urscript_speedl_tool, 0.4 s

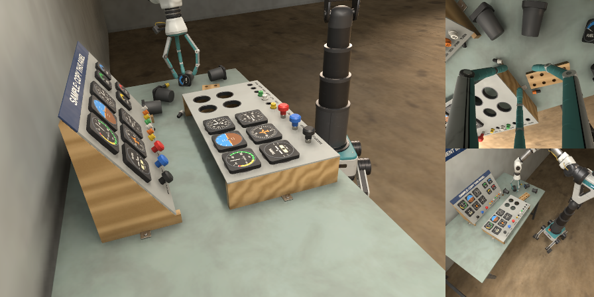R -185 456 1301, 6 99 -13, 73 4 68, 65, tips 0 -39 200, 34 19 200, -34 19 200. Base. Camera 1392, -4 53 85, 100 8 0

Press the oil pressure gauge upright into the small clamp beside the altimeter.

speedl(in_tool([0.110, -0.050, -0.008, 0.00, 0.12, 1.01]), a=5)
rq_move(146)
set_thumb([0.000, -0.012, 0.000])
set_index([0.008, 0.005, 0.000])
set_middle([-0.008, 0.005, 0.000])
set_base([0.000, 0.000, 0.000])
